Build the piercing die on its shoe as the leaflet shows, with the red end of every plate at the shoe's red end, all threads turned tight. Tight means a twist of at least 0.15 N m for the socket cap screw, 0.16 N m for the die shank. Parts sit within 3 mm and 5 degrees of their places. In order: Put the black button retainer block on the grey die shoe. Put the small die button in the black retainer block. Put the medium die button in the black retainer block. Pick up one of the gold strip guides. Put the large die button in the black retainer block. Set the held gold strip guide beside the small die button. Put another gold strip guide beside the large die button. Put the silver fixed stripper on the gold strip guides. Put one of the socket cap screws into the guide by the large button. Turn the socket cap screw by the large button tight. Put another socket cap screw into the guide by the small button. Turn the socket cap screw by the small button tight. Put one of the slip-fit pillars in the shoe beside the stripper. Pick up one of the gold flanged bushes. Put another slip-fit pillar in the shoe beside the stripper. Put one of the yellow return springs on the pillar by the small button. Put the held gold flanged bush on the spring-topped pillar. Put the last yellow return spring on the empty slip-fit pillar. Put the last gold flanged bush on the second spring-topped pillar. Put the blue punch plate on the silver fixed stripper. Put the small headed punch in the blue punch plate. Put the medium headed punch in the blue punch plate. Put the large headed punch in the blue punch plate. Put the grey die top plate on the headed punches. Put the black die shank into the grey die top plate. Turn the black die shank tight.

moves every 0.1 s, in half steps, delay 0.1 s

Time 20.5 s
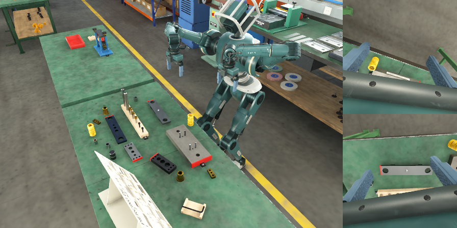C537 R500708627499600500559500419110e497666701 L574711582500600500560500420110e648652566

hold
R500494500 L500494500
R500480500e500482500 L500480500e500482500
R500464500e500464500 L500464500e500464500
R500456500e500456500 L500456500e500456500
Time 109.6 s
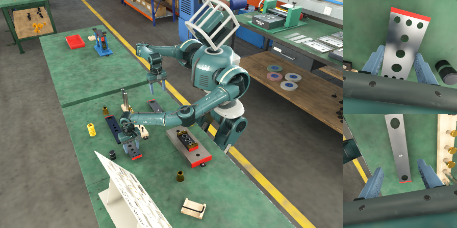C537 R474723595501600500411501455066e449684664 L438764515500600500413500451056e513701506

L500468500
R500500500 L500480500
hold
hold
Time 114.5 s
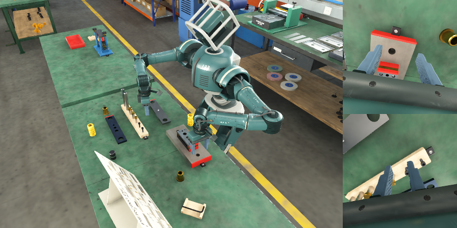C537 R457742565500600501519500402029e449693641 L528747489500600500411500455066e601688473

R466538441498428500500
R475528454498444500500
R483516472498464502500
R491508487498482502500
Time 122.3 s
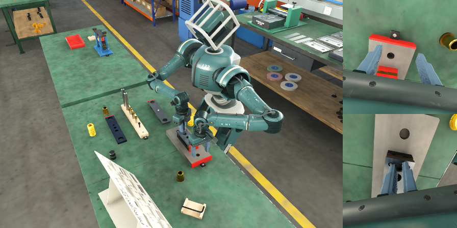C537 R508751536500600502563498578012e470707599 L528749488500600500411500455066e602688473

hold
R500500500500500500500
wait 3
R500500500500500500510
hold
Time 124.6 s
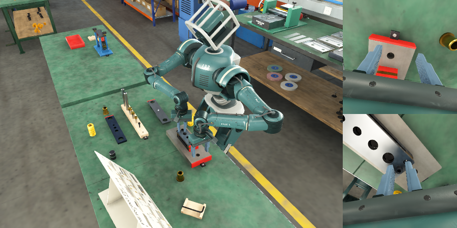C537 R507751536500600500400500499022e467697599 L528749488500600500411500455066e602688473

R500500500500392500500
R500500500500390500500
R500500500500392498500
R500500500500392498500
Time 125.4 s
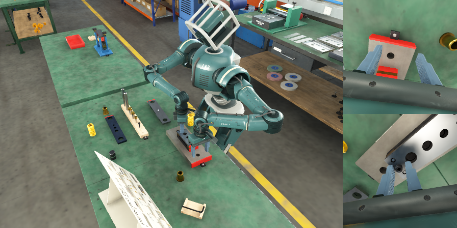C537 R507751536500600500510500401022e466693599 L528749488500600500411500455066e602688473

R500500500498392500500
R500500500498392500500
R500500500500392500500e502502498
R500500500500392500500
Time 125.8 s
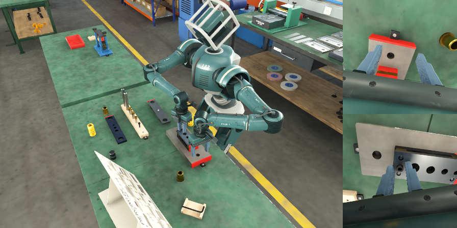C537 R507751536500600500580500440022e466692599 L528749488500600500411500455066e602688473

R500500500500394500478
R500500500500428500500
R500500500500474500500
hold
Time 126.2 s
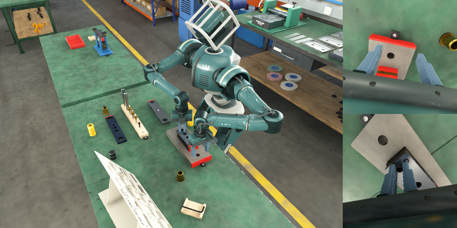C537 R508751536500600500600500498012e467691599 L528749488500600500411500455066e602688473

R496500500500502500500
R496500500500538500500
R496500500500584502500
R496500500502606502500
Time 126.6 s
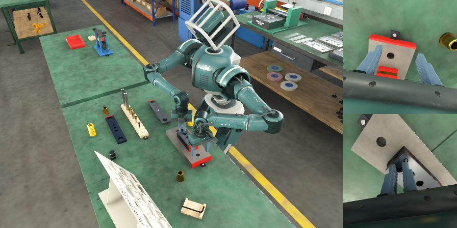C537 R507751536500600500598500480012e466691599 L528749488500600500411500455066e602688473

R498500500502610500500
R498500500500612500500
R498500500500610502500
R498500500502610502500
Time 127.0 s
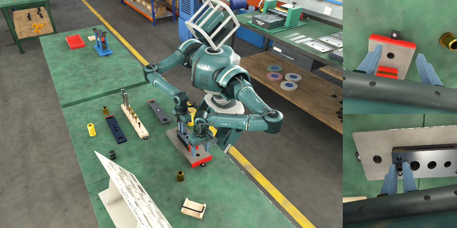C537 R507752537501600500550500414012e466692599 L528749488500600500411500455066e602688473

R498500500502610502500e502514500
R500500498500608502500
R500500498500610500500
R500500498500608500500
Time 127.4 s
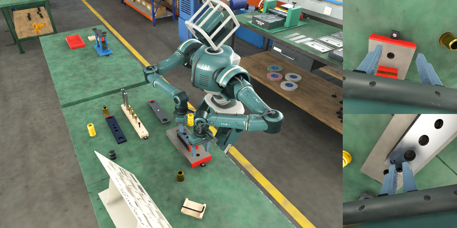C537 R507752537500600501469501405012e467694599 L528749488500600500411500455066e602688473

R498500496500608502500
R498500496500608502500
R498500496500610502500
R498500496500612502500
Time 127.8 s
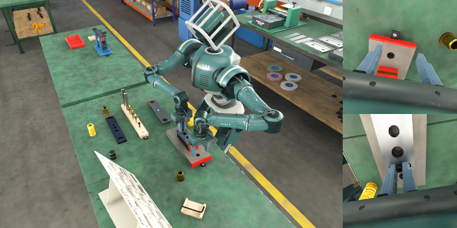C537 R507752537500600501409501458012e467696599 L528749488500600500411500455066e602688473

R497500494500610502500e502516502
R497500494500608502500
R495500494498610502500
R495500494498610502500
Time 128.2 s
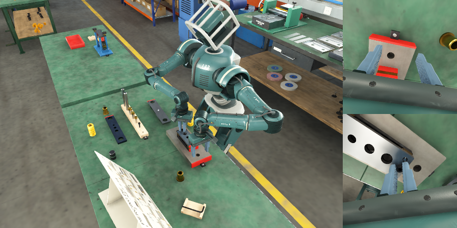C537 R508752537501600501408500539012e467699599 L528749488500600500411500455066e602688473

R495500494500610502500
R494500497500608502500
R494500497500610502500
R494500497500610502500
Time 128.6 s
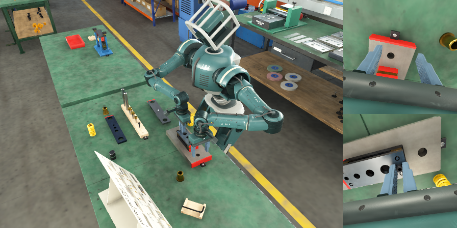C537 R508752537501600501467500594012e468701600 L528749488500600500411500455066e602688473

R494500497500610504500e506522501
R494500497502610504500
R494500499502608502500
R494500499500572502500
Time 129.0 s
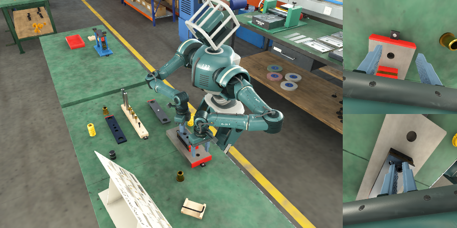C537 R508752537501600501548499588012e469706600 L528749488500600500411500455066e602688473

R494500499500530502500
hold
hold
R500500500500500500500
hold
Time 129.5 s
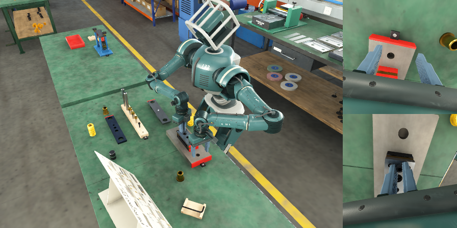C537 R508752536501600500567499574012e469707600 L528749488500600500411500455066e602688473

hold
hold
R500500500500500500510
hold
hold
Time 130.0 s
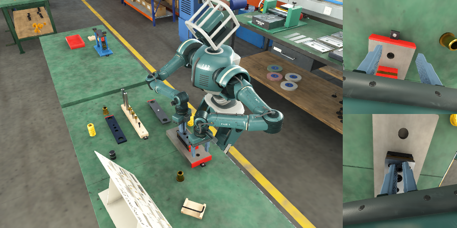C537 R508752536501600500567499574021e469707600 L528749488500600500411500455066e602688473

R500500500
R500500500500498500500
R498500500500470500500
R496498500500426500500
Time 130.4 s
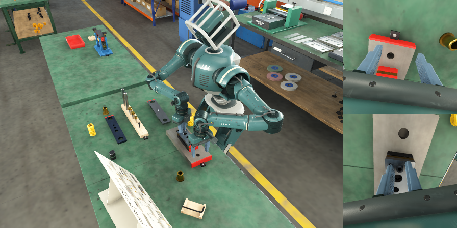C537 R508752536501600500564499577022e469707600 L528749488500600500411500455066e602688473

R494498501498398500500
R498498500498392500500
R500500500500390500500
R502500498500390500500
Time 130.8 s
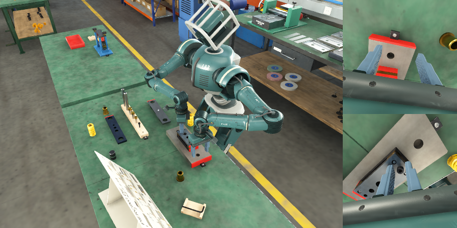C537 R507751537500600500494500600022e468703600 L528749488500600500411500455066e602688473

R500500500498390500500
R500500500498390498500
R500500500500392498500
R500500500500392500500
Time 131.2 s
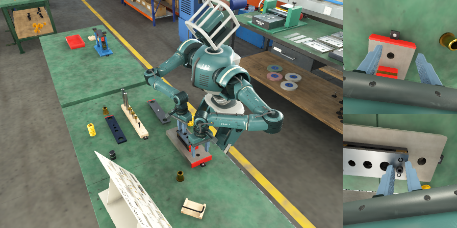C537 R507752536500600500416500554022e467699600 L528749488500600500411500455066e602688473

R500500500498390500500
R500498500498392500500
R500500500500390500500
R500500500500390498500
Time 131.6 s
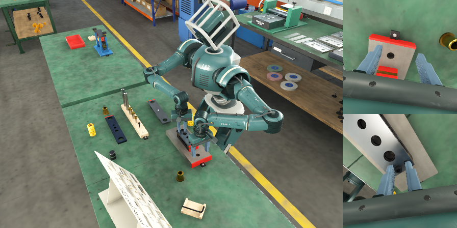C537 R507751537500600500401500484022e467697600 L528749488500600500411500455066e602688473

R500500500500390498500
R500500500498392500500
R500500500498390500500
R500500500500390500500
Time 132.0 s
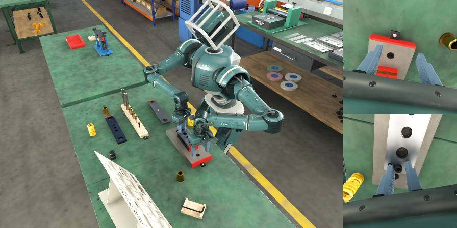C537 R507751536500600500446500416022e467694599 L528749488500600500411500455066e602688473

R500500500500390500500
R500500500500390498500
R500500500500390498500
R500500500500392500500
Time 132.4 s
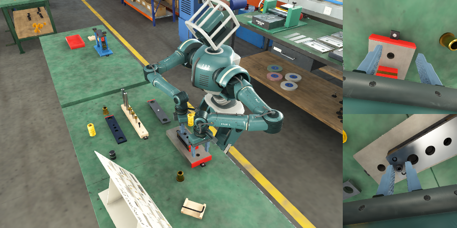C537 R507751536500600500526500403022e466692599 L528749488500600500411500455066e602688473

R500500500498390500500
R500500500498392498500
R498500500500392500500
R500500500500390500478
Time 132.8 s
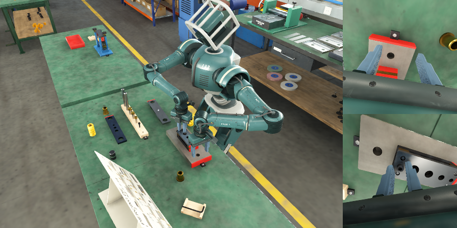C537 R507751537500600500589500455022e466691599 L528749488500600500411500455066e602688473

R502500500500420500500
R500500500500466500500
hold
hold
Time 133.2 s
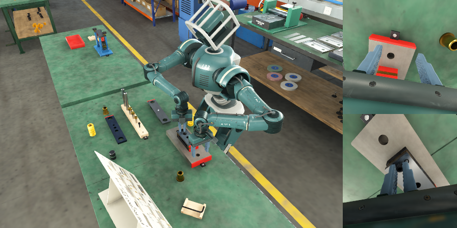C537 R508751536500600500600500500012e467690599 L528749488500600500411500455066e602688473

R496500500500530500500e500508500
R496500500500574500500
R496500500500602502500
R496500500502610502500
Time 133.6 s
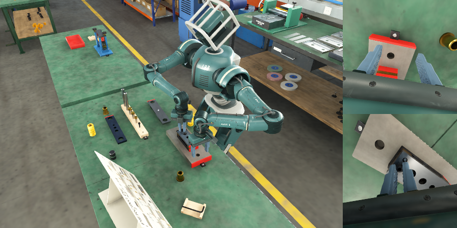C537 R507751536500600500590500456012e466691599 L528749488500600500411500455066e602688473

R496500500502612500500
R496500500500612502500
R498500500500612502500e500512502
R498500500502612502500
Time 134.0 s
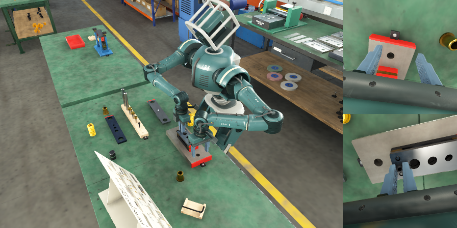C537 R507752537500600500537500407012e466692599 L528749488500600500411500455066e602688473

R498500498502610500500
R498500498500608500500
R498500498500610502500
R498500498500608502500
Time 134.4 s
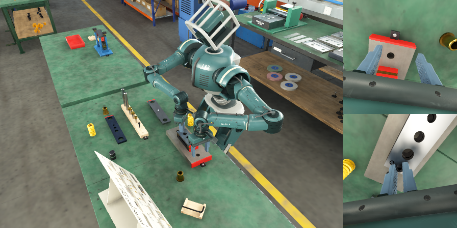C537 R507752537501600500455501410012e466694600 L528749488500600500411500455066e602688473

R498500496500610502500
R498500496500610502500
R498500496500610502500e502518502
R496500496500610502500
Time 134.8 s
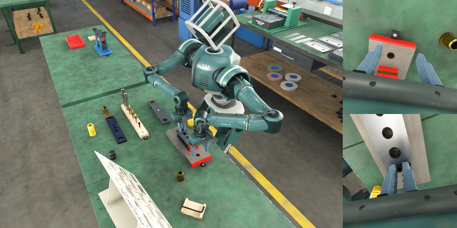C537 R507752537500600501404500474012e467696599 L528749488500600500411500455066e602688473

R496500496500608502500
R496500496500610502500
R495500494500610502500
R494500497500610502500
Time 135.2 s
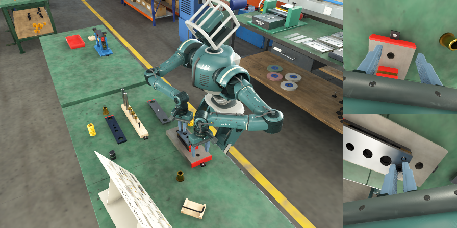C537 R508752537501600501421500561012e467700600 L528749488500600500411500455066e602688473

R494500497500610502500
R494500497500612502500
R494500497500612504500
R494500497500608504500
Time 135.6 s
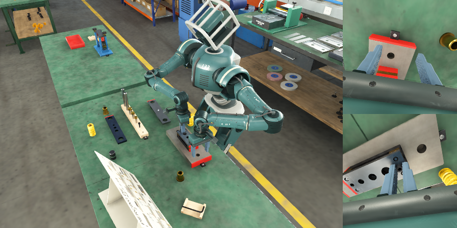C537 R508752537501600500483500599012e468702600 L528749488500600500411500455066e602688473

R494500499500608502500e506520499
R494500499502608502500
R494500499502580502500
R494500499500536502500
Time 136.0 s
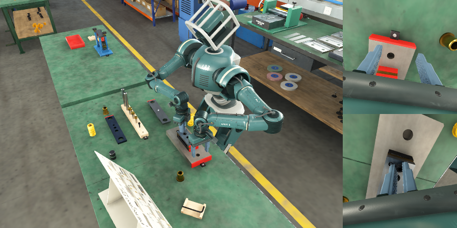C537 R508752537501600500559499581012e469706600 L528749488500600500411500455066e602688473

hold
hold
R500500500500500500500
hold
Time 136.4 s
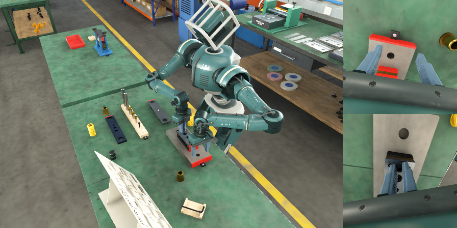C537 R508752537501600500566499575012e469706600 L528749488500600500411500455066e602688473

hold
hold
R500500500500500500510
hold
hold
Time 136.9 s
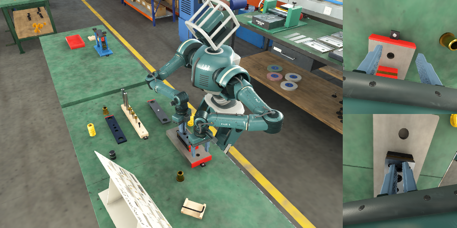C537 R508752537501600500566499575016e469706600 L528749488500600500411500455066e602688473

hold
R500500500500494500500
R496498500500458500500
R494498499498416500500
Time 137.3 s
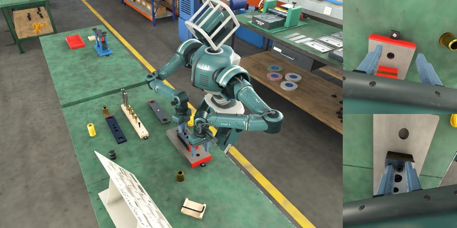C537 R508752537501600500565499576022e469706600 L528749488500600500411500455066e602688473

R496498498498394500500
R498500500500390500500
R500500500500390500500
R502500500498392500500
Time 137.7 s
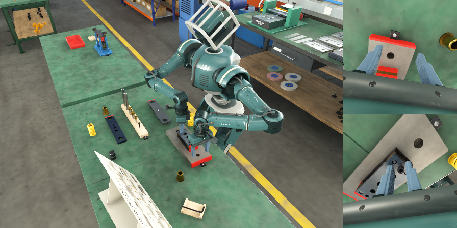C537 R507752536500600500497500600022e468702600 L528749488500600500411500455066e602688473

R502500500498392500500
R500500500500390500500
R500500500500392500500
R500500500498390498500
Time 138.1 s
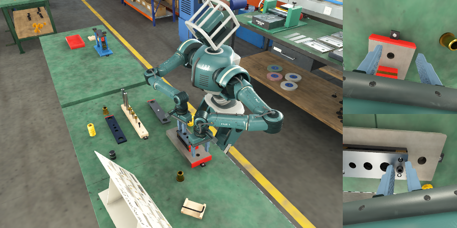C537 R507752536500600500424499565022e467699599 L528749488500600500411500455066e602688473

R500500500500392498500
R498500502500392500500
R500500500498390500500
R500500500498390498500
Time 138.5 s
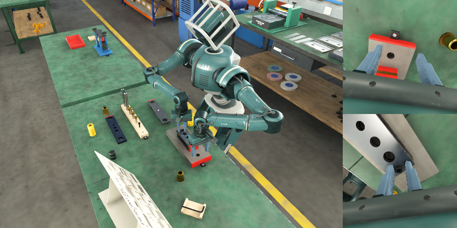C537 R507752536500600500401500488022e467696599 L528749488500600500411500455066e602688473

R500500500500390500500
R500500500500392500500
R500500500500392500500
R500500500500390500500
